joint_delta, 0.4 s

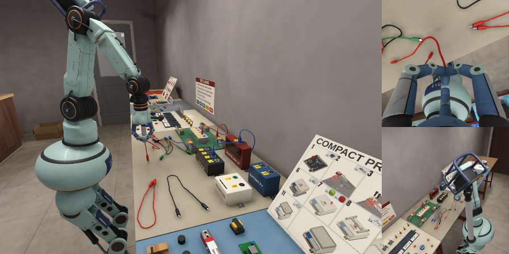R joints 34 2 135 7 37 109, 258 -175 145, 0 0 -100, -84 -54 0, 0, tips 0 -7 132, 6 4 133, -5 3 132. Torso joints 287. Base. Camera 242 -1034 499, 25 91 -33, 96 -27 -1

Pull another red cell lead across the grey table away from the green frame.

R526645506535350433500t500510493i485491486m514492488
